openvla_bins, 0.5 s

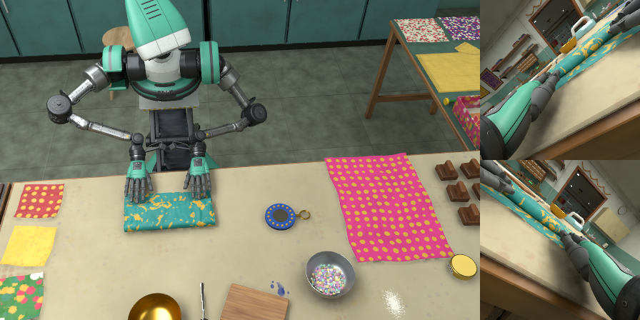R -391 139 1798, 3 94 35, 9 35 -93, 30, tips 56 103 74, 27 144 97, 5 153 102, -18 144 99, -40 123 85. L -177 127 1811, 3 93 35, -9 -35 93, 30, tips 56 -104 74, 27 -143 97, 4 -153 102, -18 -144 98, -40 -122 85. Base. Camera 2270, 1 -66 -75

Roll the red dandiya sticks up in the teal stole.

131 137 100 128 128 128 79 128 128 128 128 128 128 128 128 128 128 128 129 128 128 128 130 136 102 128 128 128 77 128 128 128 128 128 128 128 128 128 128 128 128 128 128 128 128 128 128
